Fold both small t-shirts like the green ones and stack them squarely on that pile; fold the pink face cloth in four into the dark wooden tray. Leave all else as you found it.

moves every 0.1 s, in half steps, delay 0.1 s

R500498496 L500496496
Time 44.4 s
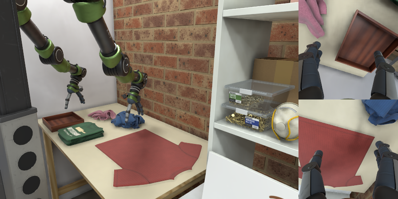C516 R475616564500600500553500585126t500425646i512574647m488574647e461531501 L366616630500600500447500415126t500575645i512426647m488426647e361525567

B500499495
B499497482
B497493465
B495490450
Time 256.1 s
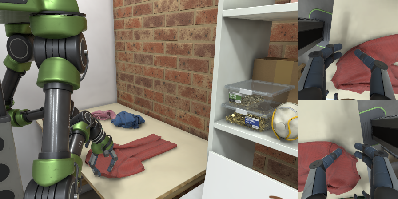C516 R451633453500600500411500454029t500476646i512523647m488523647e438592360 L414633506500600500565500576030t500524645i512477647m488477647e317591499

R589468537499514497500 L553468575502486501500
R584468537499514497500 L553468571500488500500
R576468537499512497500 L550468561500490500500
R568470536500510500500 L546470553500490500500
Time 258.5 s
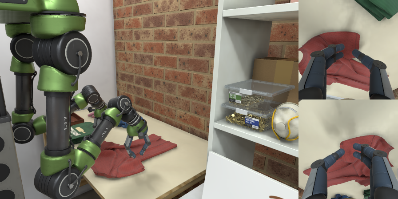C516 R486623466500600500406500467019t500483644i512519646m488519646e428604395 L434626533500600500546500589018t500518643i512483645m488482645e352604489

R544514478501496498500 L505564521501488498500m500496502
R539510480501496498500t500496501 L503564514501490498500t500503501
R531508486500496500500 L502558507
R523506489 L501548503
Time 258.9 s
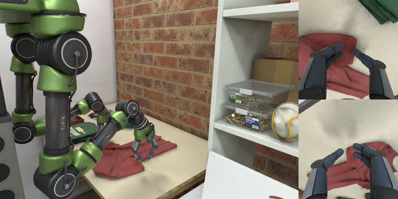C516 R493625462500600500406500465023t500480646i512520647m488519646e426604396 L435636537500600500540500592023t500520645i512481646m488480647e352604488

R514504492 L500532500
R506502496501498498500
hold
hold
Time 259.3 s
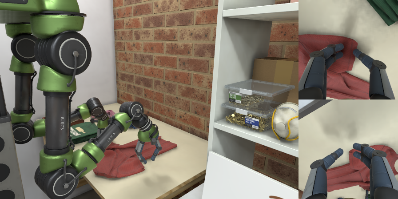C516 R496626461500600500407500464023t500479645i512520647m488519646e426604397 L436643537501600500539500592024t500521645i512480646m488480647e351604488

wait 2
L500500500
L498502499
L498504499
L498506499
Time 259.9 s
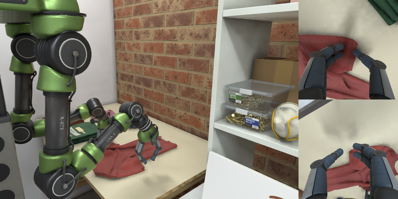C516 R496626461500600500407500463023t500479645i512520647m488519646e425604397 L436643537501600500539500592024t500521645i512480646m488480647e351604488

L498506499
L498508499
hold
Li500499501
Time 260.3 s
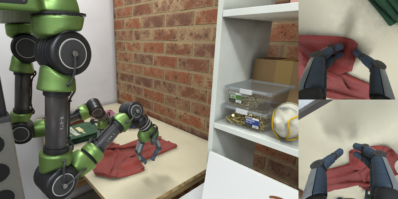C516 R496626461501600500407500463023t500479645i512520647m488519646e425604397 L436644537501600500539500592023t500521645i512481646m488480646e350604488

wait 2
R500498500 L498506499t500495500i500503501m500504500
L497504497
L498504495i500504500
L496504494t500495500i500504500m500504500
L496504492t500495500i500504500m500504500
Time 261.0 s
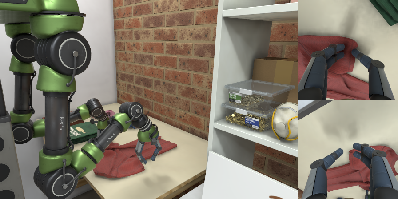C516 R496626461500600500407500463023t500479645i512520647m488519646e425604397 L435644537501600500539500592017t500517645i512483646m488483646e350604488

L496504492t500495500
L496504492t500495500i500503501m500504501
L496504492t500495500i500503501m500504501
L496506494t500495500i500503501m500504501
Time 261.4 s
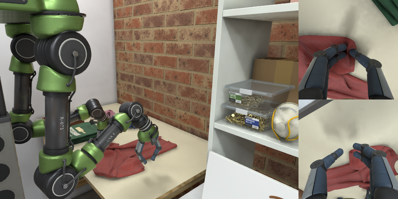C516 R496626461500600500407500463023t500479645i512520647m488519646e425604397 L435644536501600500539500592008t500512645i512487646m488487646e349604487

Lt500495500i500504500m500504500
Lt500495500i500504500m500505500
L498504499t500494499i500504500m500505500
Lt500499499i500504500m500505500
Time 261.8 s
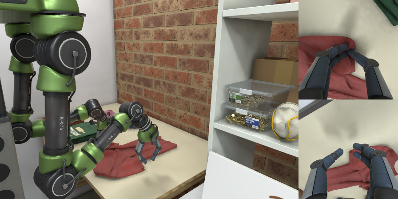C516 R496626461501600500407500463023t500479645i512520647m488519646e425604397 L435643535501600500539499592000t500507647i512492647m488492647e349603487

Lt500499499i500505500m500500499
L498506499i500505500m500500499
Li500505500
Lt500492496i500504498m500505498
Lt500480489i500513493m500515493
Lt500471481i500521487m500523488
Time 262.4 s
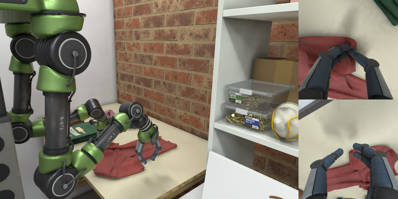C516 R496626461500600500407500463023t500479645i512520647m488519646e425604397 L435643535501600500539500592000t500509646i512495647m488492647e349603487

Lt500469479i500523486m500524487
Li500523487
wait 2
L498486495499498502500
L496470488499494502500
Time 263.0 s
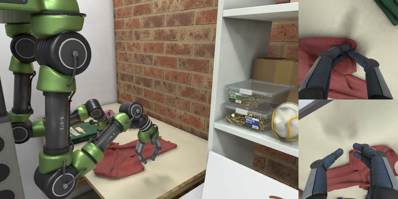C516 R496626461500600500407500463023t500479645i512520647m488519646e425604397 L435644535501600500539500592000t500506645i512496645m488494645e349603487

L495454479499492502500
L495442473499492502500
L497436463499490502500
L497432456500488500500
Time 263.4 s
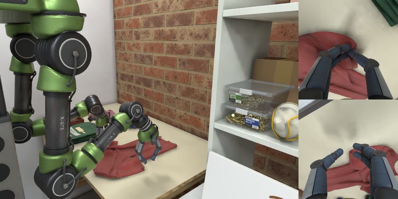C516 R496626461500600500407500463023t500479645i512520647m488519646e426604397 L434638533500600500535500593000t500506645i512496645m488494645e349604489

L500432447500488500500
L502434441500488500500
L506440438500488500500
L508450437499490502500
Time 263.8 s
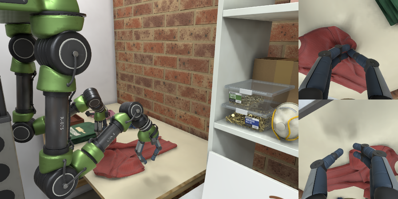C516 R496626461500600500407500463023t500479645i512520647m488519646e426604397 L435626524500600500529500596000t500506645i512496645m488494645e351604492

L509458441499490502500
L508468450
L504478465498494499500
hold
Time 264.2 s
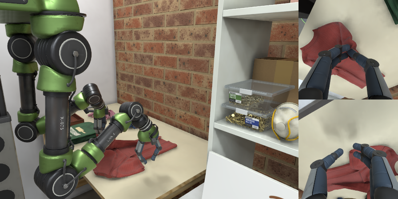C516 R496626461500600500407500463023t500479645i512520647m488519646e425604397 L436619515499600501524500597000t500506645i512496645m488494645e356605494

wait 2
L499500497
hold
L503502492
L509506480
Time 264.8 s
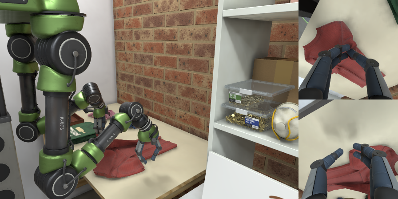C516 R496626461500600500407500463023t500479645i512520647m488519646e425604397 L436618513500600500522500597000t500506645i512496645m488494645e358605495

L517510466
L522516457
L528520448500498500500
L531526443
